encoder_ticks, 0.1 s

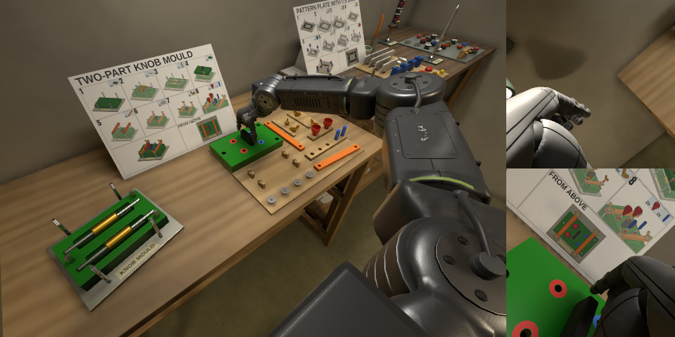R joints 93 64 -108 80 79 -40 25, 610 -413 74, 0 -1 -100, 100 -1 0, 51, tips 13 -5 104, 13 80 106, 5 37 62, -8 33 55, -18 33 50. L joints -7 118 26 110 103 -64 33, 476 342 345, 0 0 -100, -100 0 0, 81, tips 13 10 103, 18 -89 104, 3 -90 105, -11 -90 102, -24 -88 86. Torso joints 667. Base. Head -38 46. Camera 116 -50 539, 55 -43 -72, -62 -78 0
3101,2771,822,2959,2941,1591,2329,51,13,-5,104,13,80,106,5,37,62,-8,33,55,-18,33,50,1973,3389,2340,3298,3219,1321,2425,81,13,10,103,18,-89,104,3,-90,105,-11,-90,102,-24,-88,86,667,0,0,2048,1612,2567

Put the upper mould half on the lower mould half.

3082,2765,820,2951,2932,1612,2337,43,13,4,106,13,75,106,5,36,62,-8,33,55,-18,33,50,1973,3389,2339,3298,3219,1321,2425,81,13,10,103,18,-89,104,3,-90,105,-11,-90,102,-24,-88,86,667,0,0,2048,1613,2567
